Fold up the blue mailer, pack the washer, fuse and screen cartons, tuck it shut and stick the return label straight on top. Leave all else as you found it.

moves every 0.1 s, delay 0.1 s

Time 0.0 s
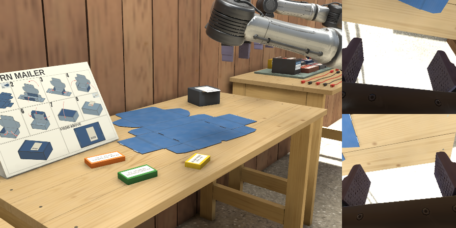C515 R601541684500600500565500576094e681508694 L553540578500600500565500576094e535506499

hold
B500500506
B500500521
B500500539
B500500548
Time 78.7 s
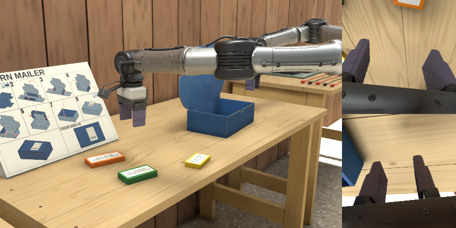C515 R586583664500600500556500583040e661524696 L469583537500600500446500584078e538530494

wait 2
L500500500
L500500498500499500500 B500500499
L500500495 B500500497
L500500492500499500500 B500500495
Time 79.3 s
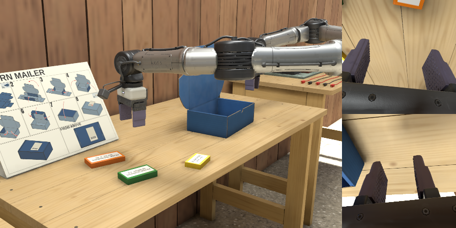C515 R586583664500600500556500583040e660524696 L469583537500600500445500584078e538530494

L501500490500499500500 B500500493
L501500487500498500500 B500500491
L501500484500498500500 B500500488
L501500481500497500500 B500500486
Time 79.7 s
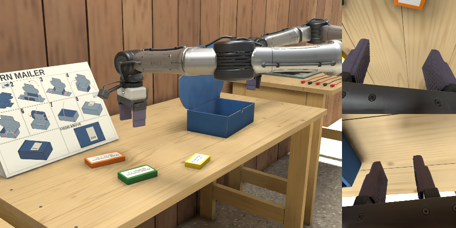C515 R588583666500600500558500582040e663524696 L469583537500600500445500584078e538530493

L502500479500497500500 B500500485
L502500477500497500500 B500500484
L501500474500496500500 B500500482
L501500473500496500500 B500500480
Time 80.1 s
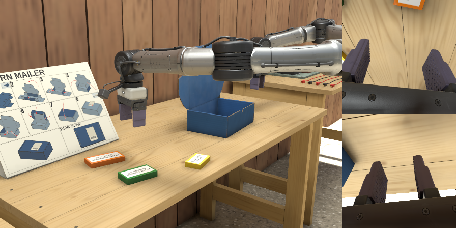C515 R593583670500600500561500579040e669524696 L469583537500600500446500584078e536530491

L502500471500496500500 B500500479
L503500470500496500500 B500500478
L503500468500495500500 B500500477
L502500467500495500500e507497474 B500500476
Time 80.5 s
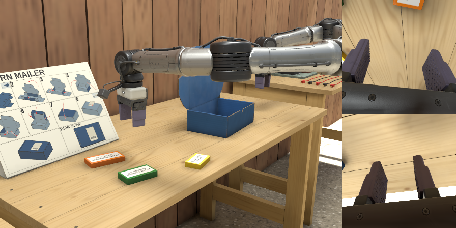C515 R600583674500600500566500575040e678524696 L469583537500600500446500584078e535530489

L502500466500495500500e507496474 B500500476
L502500466500495500500 B500500476
L503501465500495500500 B500500475
L503500466500496500500 B500500475
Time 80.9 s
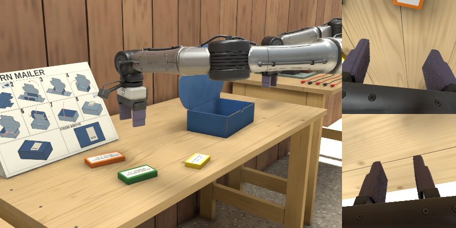C515 R609583679500600500571500570040e688523695 L469583538500600500445500584078e534529488

L502500466500496499500 B500500476
L502500467500495499500 B500500476
L502500468500495500500 B500500476
L502500469500496500500 B500500477
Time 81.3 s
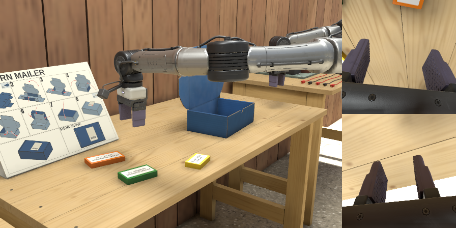C515 R618583683500600500576500565040e698523694 L469583538500600500446500584078e533529487

L502500470500496500500 B500500479
L502500472500496500500 B500500480
L502500473500496500500 B500500481
L502500476500496500500 B500500482
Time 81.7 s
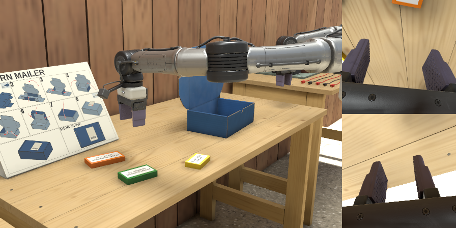C515 R626583686500600500580500561040e707523692 L469583538500600500446500584078e532530487

L501500478500497500500 B500500484
L501500481500497500500 B500500486
L501500483 B500500488
L500500486500498500500 B500500489
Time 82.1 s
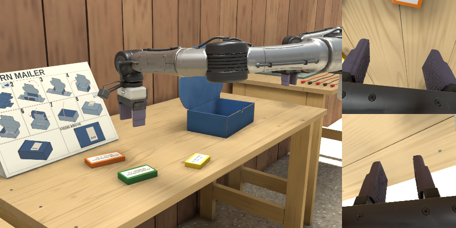C515 R633583688500600500583500556040e714523690 L469583538500600501446500584078e532530487

L500500489500498500500 B500500491
L500500492 B500500494
L500500494 B500500496
hold
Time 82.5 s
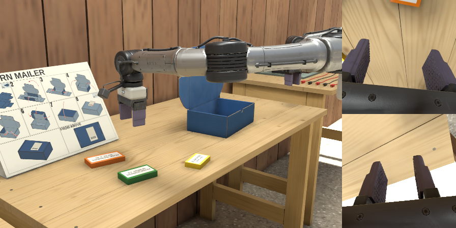C515 R637583689500600500584500554040e718523688 L469583539500600501446500584078e532530487

L500500499
hold
hold
L496504498
L490510495
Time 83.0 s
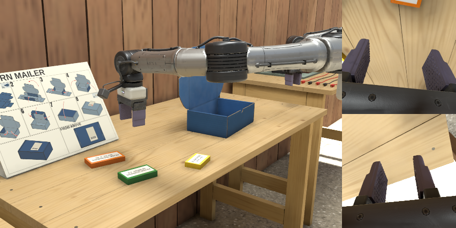C515 R637583689500600500584500554040e718523688 L469583539500600501446500584078e532530487

L482519491
L476526488500499500500
L472529486
L473530486
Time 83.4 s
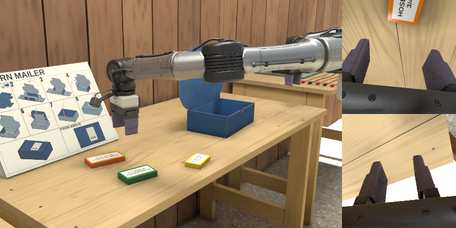C515 R637583689500600500584500554040e718523688 L463589536500600501446500584078e530531492

L480528490
L488526494499499501500
L495525498
L498523499
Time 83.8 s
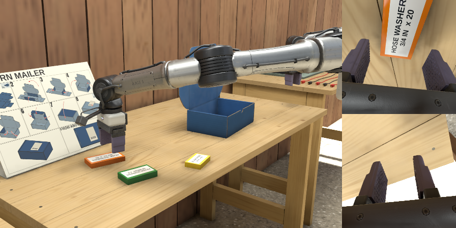C515 R637583689500600500584500554040e718523688 L454601531500600501446500584078e527536501

L500517500
L500510500
L500504500
hold
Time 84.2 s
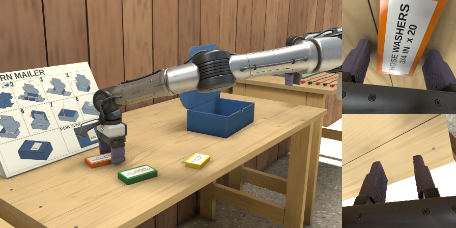C515 R637583689500600500584500554040e718523688 L453610530500600500445500584078e526539504

hold
L500500500500500500497
hold
hold
L500500500500500500497
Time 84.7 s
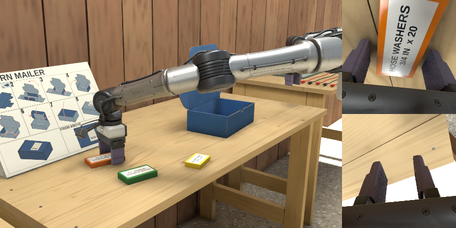C515 R637583689500600500584500554040e718523688 L453610530500600500445500584076e526539504

hold
L500500500500500500497
hold
L500500500500500500497
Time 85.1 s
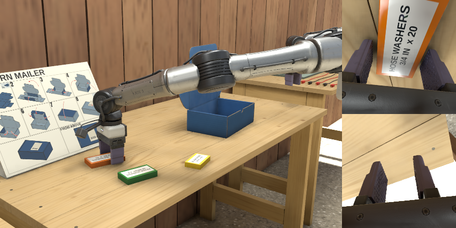C515 R637583689500600500584500554040e718523688 L453610530500600500445500584070e526539504

hold
L500500500500500500497
hold
L500500500500500500497
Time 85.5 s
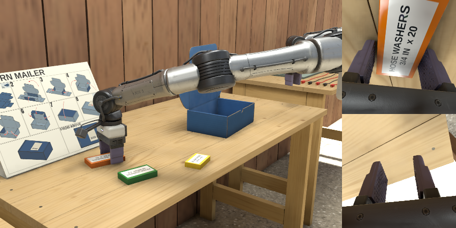C515 R637583689500600500584500554040e718523688 L453610530500600500445500584064e526539504

hold
L500500500500500500497
hold
L500500500500500500497
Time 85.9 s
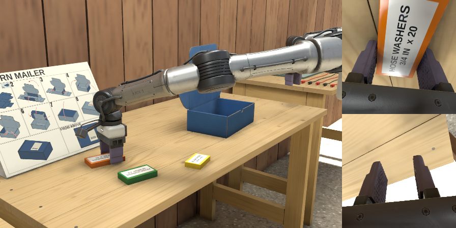C515 R637583689500600500584500554040e718523688 L453610530500600500445500584058e526539504

hold
L500500500500500500497
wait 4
L500491500
L501482500
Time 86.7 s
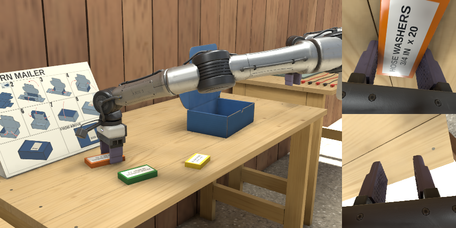C515 R637583689500600500584500554040e718523688 L453610530500600500445500584054e526539504

L504471502500501500500
L511465507501503500500
L526470516500507500500
L540481524500511499500
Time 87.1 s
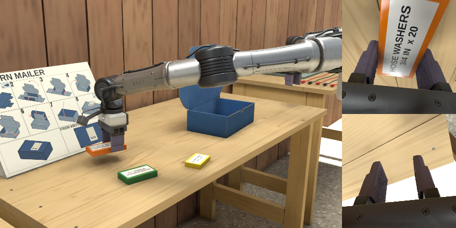C515 R637583689500600500584500554040e718523688 L455599532500600500447500585054e528534498

L549488530500514499500
L553491531500515500500
L554491532500514500500
L553492532500514499500
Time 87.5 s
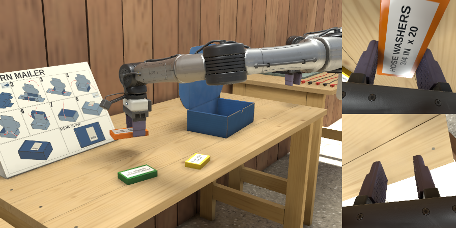C515 R637583689500600500584500554040e718523688 L474593544499600500463500593054e532531488

L553491533500515499500
L554491532500515499500
L554492532500515499500
L554492532500515499500
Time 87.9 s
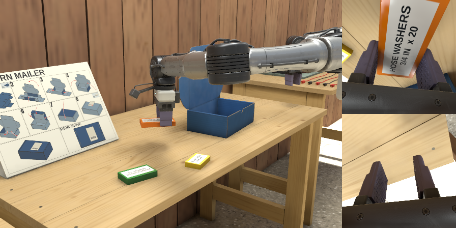C515 R637583689500600500584500554040e718523688 L496589557499600500483500599054e533531485

Re500500499 L553492534500514499500e493498516
L552493536501514499500e489498523
L548494538500515499500e488498530
L546495540500515499500e487500538
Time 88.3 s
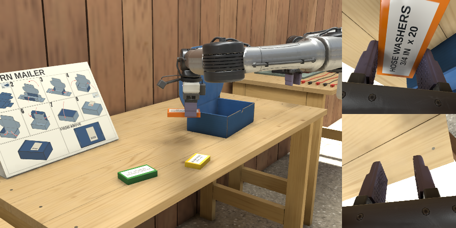C515 R637583689500600500584500554040e718523688 L515585570499600500501500600054e530530491

L543496544500515499500e487499546
L541497547500515499500
L538498550500514499500
L535499551500514500500
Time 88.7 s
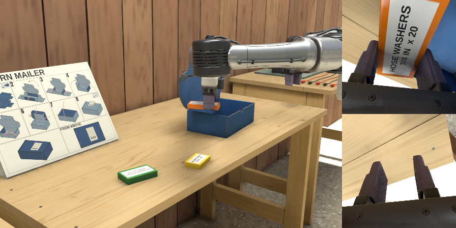C515 R637583689500600500584500554040e718524688 L533584588500600500523500597054e524530510

L534500552500515500500
L533501552500514500500e503501562
L531505548501513500500e506500556
L525511540501511500500
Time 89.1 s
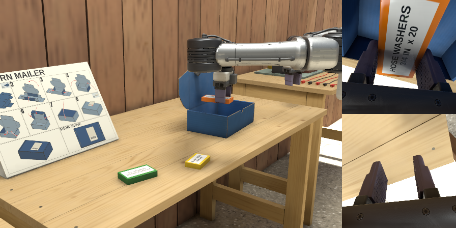C515 R637583689500600500584500554040e718523688 L548583610500600499543501590054e523531536

L516524524500507500500
L508535511500503499500
L502542503
L500542500
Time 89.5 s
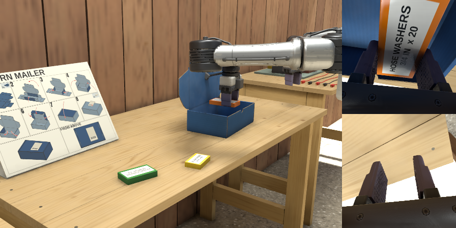C515 R637583689500600500584500554040e718524688 L557592625500600500555500583054e525535550

L500534499
L499524500e502507503
L499515500e501502502
L499509500501500501511e501503501
